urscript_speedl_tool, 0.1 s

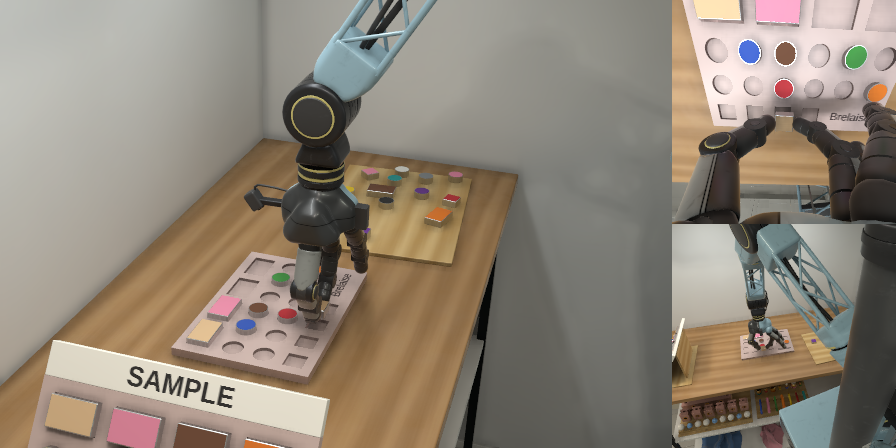R -7 638 1021, 0 100 0, 31 0 95, 22, tips 0 -23 176, 30 107 169, 0 22 178, -30 107 169. Camera 694, 1 46 89, 100 -3 0

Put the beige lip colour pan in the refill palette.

speedl(in_tool([0.000, 0.000, 0.000, 0.00, 0.00, 0.00]), a=5)
rq_move(243)
set_thumb([0.000, 0.000, 0.000])
set_index([0.000, 0.000, 0.000])
set_middle([0.000, 0.000, 0.000])
set_ring([0.000, 0.000, 0.000])
